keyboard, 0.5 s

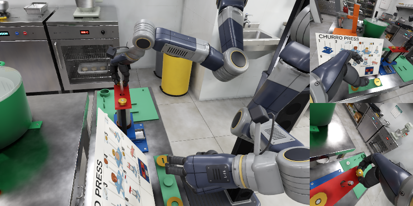R -117 391 668, -1 100 0, -71 -1 71, 17, tips 7 29 123, 24 61 125, 7 61 125, -11 43 56, -22 42 51. L 91 392 315, -20 67 72, 96 0 27, 59, tips 15 -9 124, 23 -84 125, 6 -84 125, -10 -41 66, -21 -39 60. Base. Camera 643, 2 59 81, 100 -4 0

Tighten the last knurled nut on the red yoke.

R> f1 e10 x17 thumb 2 0 0 L> x1
